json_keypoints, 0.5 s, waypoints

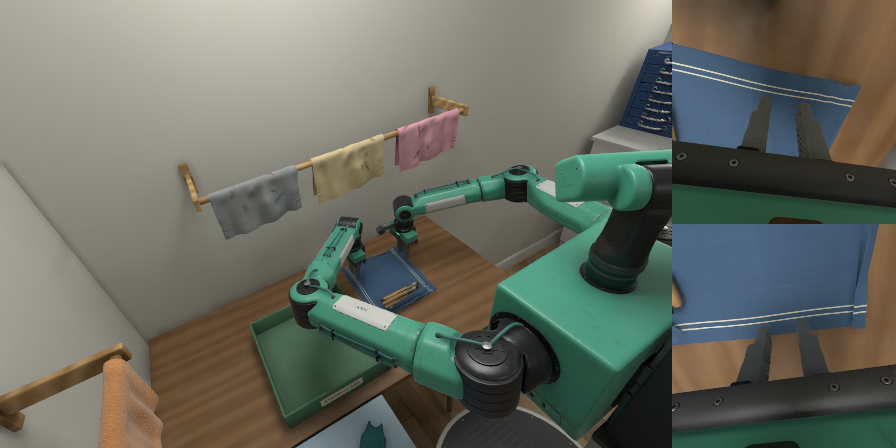R 671 -34 841, 1 1 -100, 100 -2 1, 26. L 700 169 838, 1 0 -100, 100 -2 1, 25. Base. Camera -103 559 1730, 74 -32 -60, -48 -87 -13
{"right": {"points": [669.2, -34.5, 961.5, 647.7, -33.1, 841.2, 693.6, -34.1, 841.8]}, "left": {"points": [698.4, 169.0, 958.2, 722.5, 168.2, 838.5, 677.7, 169.2, 837.9]}, "base": [0.0, 0.0, 0.000]}

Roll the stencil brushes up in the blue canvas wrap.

{"right": {"points": [566.4, -32.2, 965.1, 542.7, -30.8, 844.9, 592.5, -31.8, 845.3]}, "left": {"points": [598.9, 175.4, 962.2, 625.1, 174.6, 842.6, 576.5, 175.7, 841.8]}}
